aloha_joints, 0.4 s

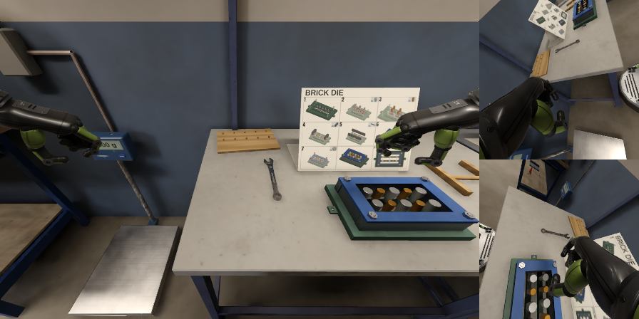R joints 128 78 -100 96 124 -87 -35, 400 -355 203, 0 0 -100, 49 87 0, 25, tips 17 19 106, 17 75 107, 7 43 74, -10 41 65, -21 39 59. L joints 98 77 -65 95 118 -92 -33, 404 361 200, 0 0 -100, -51 86 0, 13, tips 17 -27 106, 18 -67 107, 7 -44 74, -10 -40 66, -21 -39 59. Torso joints 307. Base. Camera 107 0 438, 78 0 -62, 0 -100 0
[1.717, 1.349, -1.138, 1.664, 2.061, -1.607, -0.568, 0.14, 0.017, -0.027, 0.106, 0.018, -0.067, 0.107, 0.007, -0.044, 0.074, -0.010, -0.040, 0.066, -0.021, -0.039, 0.059, 2.232, 1.358, -1.741, 1.676, 2.171, -1.514, -0.618, 0.26, 0.017, 0.019, 0.106, 0.017, 0.075, 0.107, 0.007, 0.043, 0.074, -0.010, 0.041, 0.065, -0.021, 0.039, 0.059, 0.307, 0.000, 0.000, 0.000]

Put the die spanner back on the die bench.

done
